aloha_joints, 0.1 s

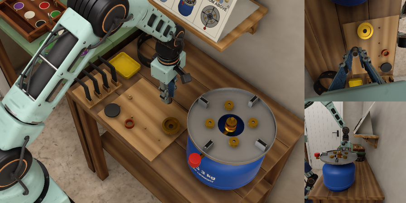R joints -1 51 5 94 -8 35 91, 561 44 98, 1 0 -100, -99 -16 -1, 21. Torso joints 390. Camera -5 -518 1214, 38 43 -82, 73 -68 -2
[-0.016, 0.892, 0.093, 1.638, -0.134, 0.611, 1.596, 0.15, 0.390]

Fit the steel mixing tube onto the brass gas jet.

[0.071, 0.785, 0.150, 1.693, -0.167, 0.679, 1.474, 0.00, 0.391]
